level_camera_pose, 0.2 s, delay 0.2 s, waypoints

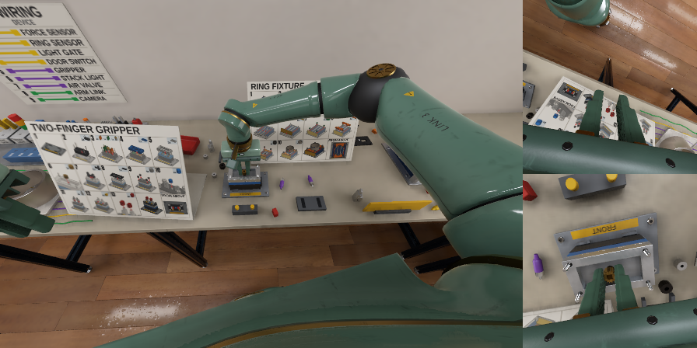R -59 465 368, 0 100 0, -100 0 -7, 14. L -347 257 97, 0 100 0, -97 0 -24, 19. Base. Camera 551, 0 80 61, 100 0 0
R485616342500600500400500493014 L413564274500600500403500476019 B500500500

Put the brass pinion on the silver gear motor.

R485618342500600500400500493000 L413564274501600499403500475019
